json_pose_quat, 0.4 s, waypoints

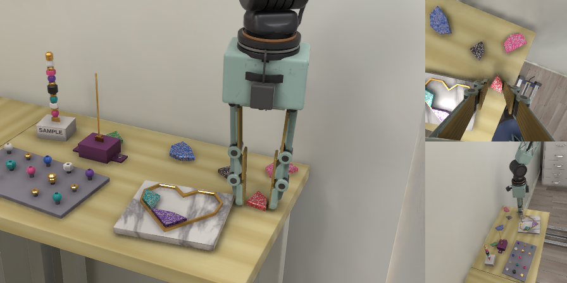R 674 468 30, 0 0 -100, 22 -98 0, 40. Camera -129 234 560, 82 32 -47, 38 -92 3
{"arm": {"position": [0.674, 0.468, 0.030], "rotation": [0.002, 0.994, 0.109, -0.002], "gripper": 0.040}}

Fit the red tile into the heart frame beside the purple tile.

{"arm": {"position": [0.674, 0.468, 0.029], "rotation": [0.000, 0.994, 0.109, 0.001], "gripper": 0.023}}
